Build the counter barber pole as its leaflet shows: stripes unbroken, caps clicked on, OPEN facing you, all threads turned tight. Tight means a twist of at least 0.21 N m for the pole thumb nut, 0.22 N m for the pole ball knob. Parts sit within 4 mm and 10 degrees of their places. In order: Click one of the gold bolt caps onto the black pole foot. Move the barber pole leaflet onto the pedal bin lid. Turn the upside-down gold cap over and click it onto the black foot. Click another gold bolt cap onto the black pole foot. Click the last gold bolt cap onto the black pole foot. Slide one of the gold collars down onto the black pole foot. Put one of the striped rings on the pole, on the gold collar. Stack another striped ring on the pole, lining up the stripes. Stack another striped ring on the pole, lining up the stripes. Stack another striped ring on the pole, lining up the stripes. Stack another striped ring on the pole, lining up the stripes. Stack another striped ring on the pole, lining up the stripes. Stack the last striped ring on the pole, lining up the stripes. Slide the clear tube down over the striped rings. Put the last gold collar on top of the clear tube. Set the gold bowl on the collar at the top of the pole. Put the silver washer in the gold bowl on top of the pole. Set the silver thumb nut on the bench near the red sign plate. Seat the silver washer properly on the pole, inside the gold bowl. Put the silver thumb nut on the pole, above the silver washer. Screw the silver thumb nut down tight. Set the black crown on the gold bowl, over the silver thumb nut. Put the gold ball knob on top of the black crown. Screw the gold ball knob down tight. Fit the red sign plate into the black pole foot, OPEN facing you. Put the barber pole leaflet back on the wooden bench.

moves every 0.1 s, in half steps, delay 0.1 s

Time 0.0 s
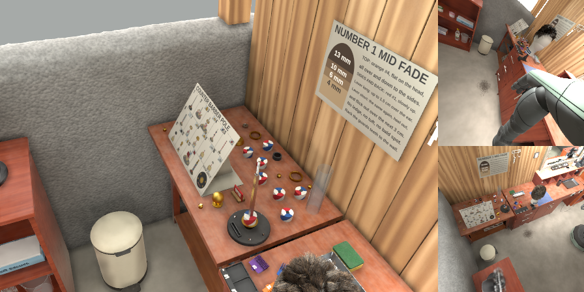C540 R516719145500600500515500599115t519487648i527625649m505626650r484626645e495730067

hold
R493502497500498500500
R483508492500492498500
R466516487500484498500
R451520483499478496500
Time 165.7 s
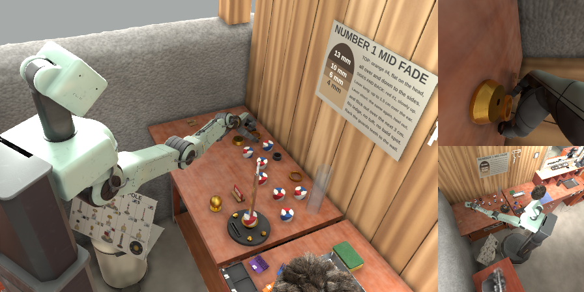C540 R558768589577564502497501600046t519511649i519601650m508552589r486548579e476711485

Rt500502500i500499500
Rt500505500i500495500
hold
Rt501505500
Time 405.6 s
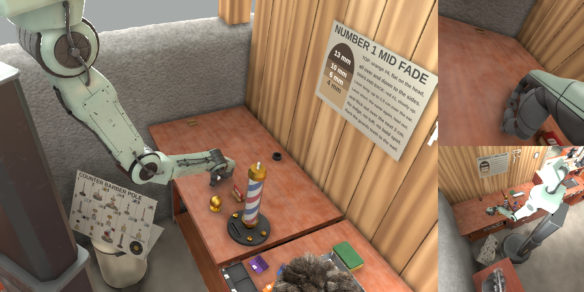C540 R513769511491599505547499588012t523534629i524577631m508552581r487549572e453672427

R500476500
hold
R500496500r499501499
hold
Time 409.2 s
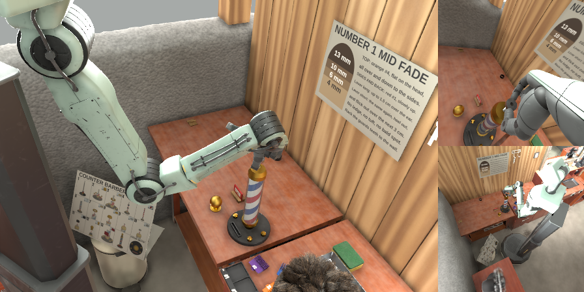C540 R543688450491599505550500586012t523534629i524577631m508553578r486550570e461672409

R500506500
R500502500
hold
hold
R500512500
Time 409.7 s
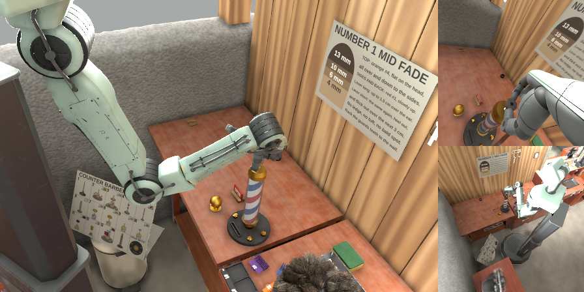C540 R542690450491599505550500586012t523534629i524577631m508553578r486550570e460672409

R500524500
R500524500
R500516500
Rt498502499i500496499
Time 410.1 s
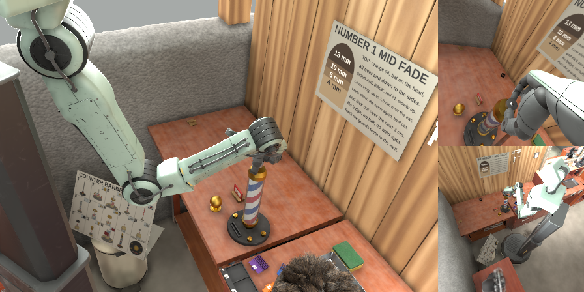C540 R542693450491599505550500586012t523534629i524576630m508553578r486550570e459672409

R500510500
hold
hold
hold
R500504500
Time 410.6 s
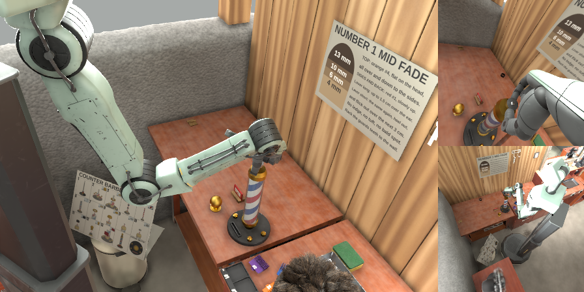C540 R542694450492599506550499586011t522534629i524576629m508553578r486550570e459672409

R500498500
R500494500
R500490500
R500478500
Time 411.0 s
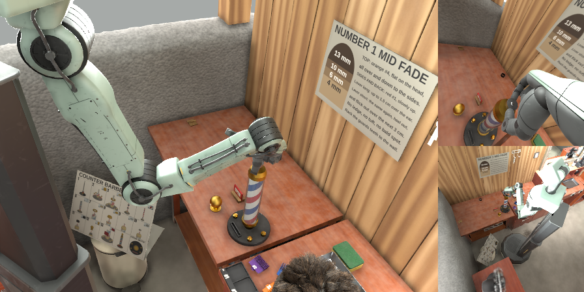C540 R542692450491599505550500586012t522534629i523577630m508553578r486550570e459672409

R500468500
R500472500
R500480500
R500488500
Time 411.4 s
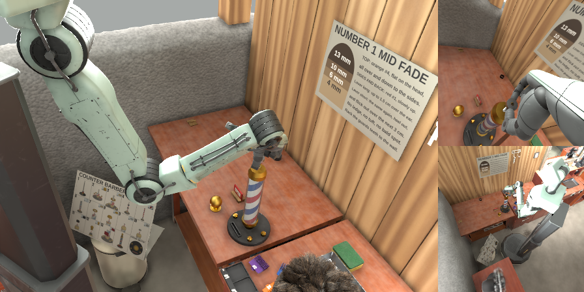C540 R542687450491599505550500586012t521534629i523577630m508553578r486550570e461672409

hold
hold
hold
R490498512
R478500529500502500500
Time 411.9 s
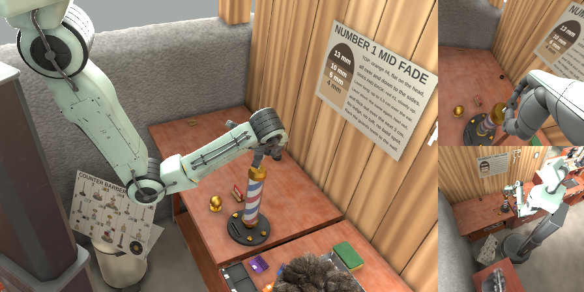C540 R542686450491599505550500586012t521534629i523577630m508553578r486550570e461672409

R463508548500504500500
R452522563
R451550573500496500500
R453578579500492500500
